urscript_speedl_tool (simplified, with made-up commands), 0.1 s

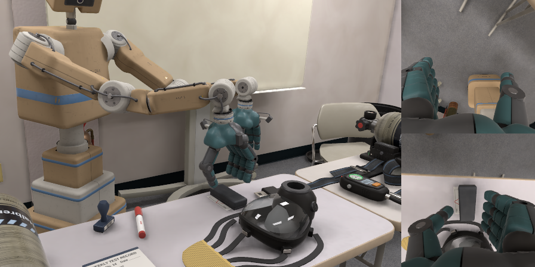R 97 473 1097, 10 99 2, 82 -10 56, 72, tips 0 -50 180, 43 48 183, 14 48 183, -14 48 183, -43 48 183. L 190 522 1493, 0 100 0, -38 0 -93, 156, tips 0 97 180, 43 -93 183, 14 -93 183, -14 -93 183, -43 -93 183. Camera 1295, 1 29 96, 100 -4 0

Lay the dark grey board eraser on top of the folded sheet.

right: speedl(in_tool([0.053, -0.010, -0.150, 0.00, 0.00, 0.00]), a=5)
right: rq_move(136)
right: set_thumb([0.000, 0.000, 0.000])
right: set_index([0.000, 0.000, 0.000])
right: set_middle([0.000, 0.000, 0.000])
right: set_ring([0.000, 0.000, 0.000])
right: set_little([0.000, 0.000, 0.000])
left: speedl(in_tool([0.000, 0.000, 0.000, 0.00, 0.00, 0.00]), a=5)
left: rq_move(0)
left: set_thumb([0.000, 0.000, 0.000])
left: set_index([0.000, 0.000, 0.000])
left: set_middle([0.000, 0.000, 0.000])
left: set_ring([0.000, 0.000, 0.000])
left: set_little([0.000, 0.000, 0.000])
